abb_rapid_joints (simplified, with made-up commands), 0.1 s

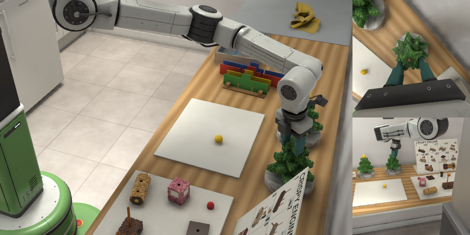R joints -41 75 90 60 -68 -80 105, 943 105 163, 10 14 -99, 81 -59 -1, 41. Torso joints 602. Base. Camera 972 -904 971, -29 75 -60, 93 36 0
MoveAbsJ [-40.9,75.2,90.4,59.6,-67.6,-79.9,104.9], v10, fine, tool0;
g_MoveTo 41.4;
Set_torso [601.9];
Set_base [0.0,0.0,0.0];

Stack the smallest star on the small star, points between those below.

MoveAbsJ [-40.9,74.6,90.5,59.3,-67.2,-79.4,105.0], v60, fine, tool0;
g_MoveTo 37.9;
Set_base [0.3,-0.2,0.0];
